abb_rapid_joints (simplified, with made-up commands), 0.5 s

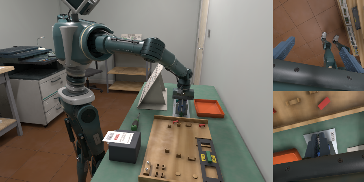R joints 92 79 -122 90 -90 60 152, 384 -501 60, 0 0 -100, -63 78 0, 7. L joints -31 114 31 121 107 -79 42, 367 327 270, 0 0 -100, 0 -100 0, 110. Torso joints 510. Base. Camera -402 -1090 532, 58 73 -35, 78 -62 -1
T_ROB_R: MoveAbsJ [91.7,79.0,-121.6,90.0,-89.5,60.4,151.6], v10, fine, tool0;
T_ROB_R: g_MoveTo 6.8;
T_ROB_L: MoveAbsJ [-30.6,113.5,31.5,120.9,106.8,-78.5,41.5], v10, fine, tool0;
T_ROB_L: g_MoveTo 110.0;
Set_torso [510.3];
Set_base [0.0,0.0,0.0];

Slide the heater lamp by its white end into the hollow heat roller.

T_ROB_R: MoveAbsJ [91.5,78.3,-121.4,89.7,-89.3,60.3,151.9], v20, fine, tool0;
T_ROB_R: g_MoveTo 0.3;
